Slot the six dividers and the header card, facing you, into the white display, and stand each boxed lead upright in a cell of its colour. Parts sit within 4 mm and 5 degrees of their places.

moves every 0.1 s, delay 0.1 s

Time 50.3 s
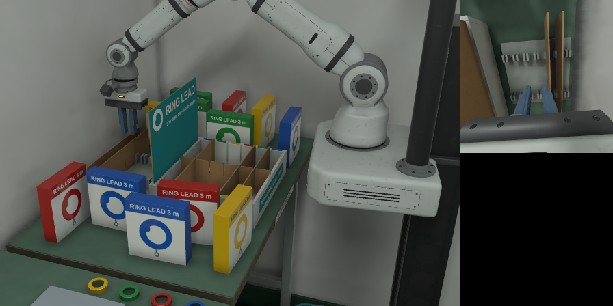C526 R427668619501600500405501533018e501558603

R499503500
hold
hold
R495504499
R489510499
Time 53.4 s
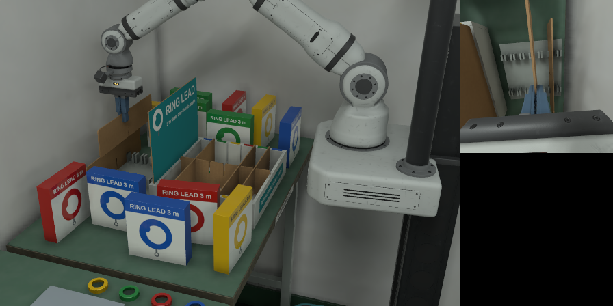C526 R428651618500600501406500533002e510546601

R538443488
R538443488501500499500
R538444488
R541450487
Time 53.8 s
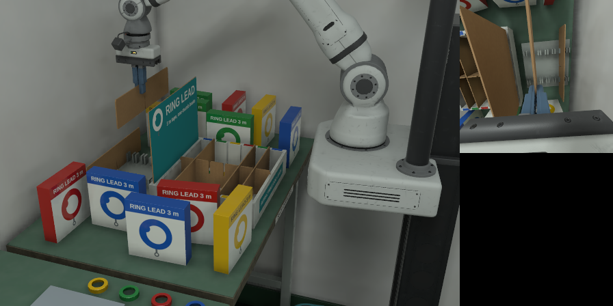C526 R443628613500600501406500533002e529530596

R545459486
R552476484
R555493483501500499500
R550516485
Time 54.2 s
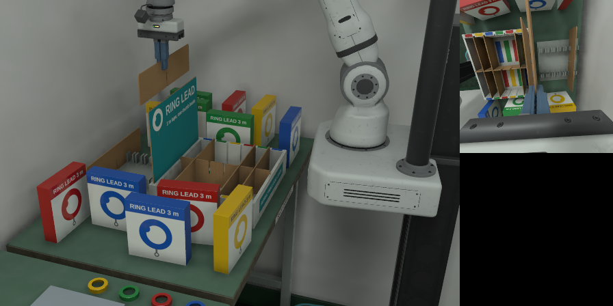C526 R462614606500600502406500533002e549520591

R539534488
R527552492
R520561494500500499500
R517566495
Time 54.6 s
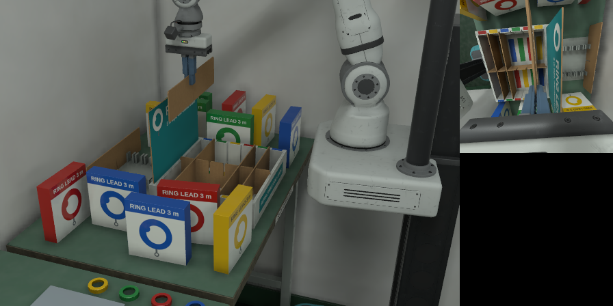C526 R475626601501600503406500533002e553519590

R516566495
R515563495
R514558496
R510543497
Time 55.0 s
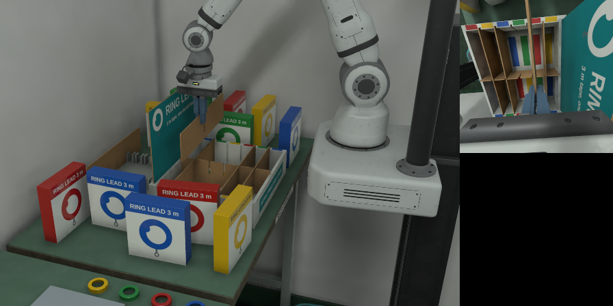C526 R483655598502600503406501533002e537525591

R506527499
R502512499
hold
hold
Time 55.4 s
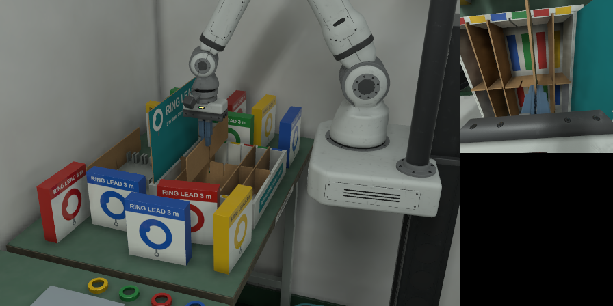C526 R485665598502600503406501533002e532528591

hold
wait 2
R500502501
R500504502
R501505502
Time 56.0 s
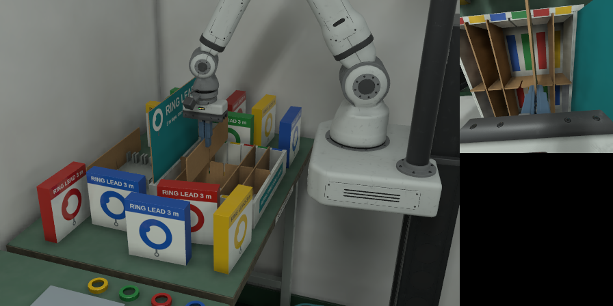C526 R485666598502600503405501533002e531528591

R501505501
R500505500
R500505500
R500505500
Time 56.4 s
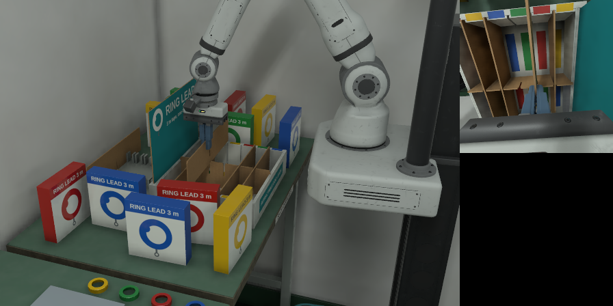C526 R485668598502600503406501533002e530529592

R501504500
R501504500
R501505500
R500505500
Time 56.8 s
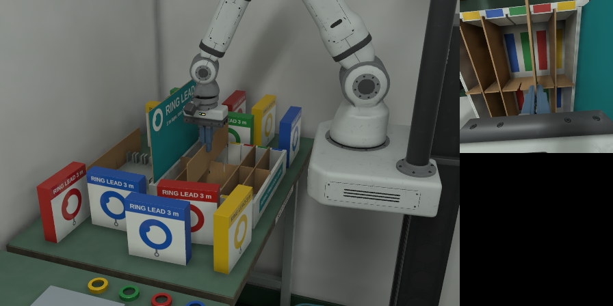C526 R485670598501600502406500533002e528530592

R500505500
hold
hold
hold
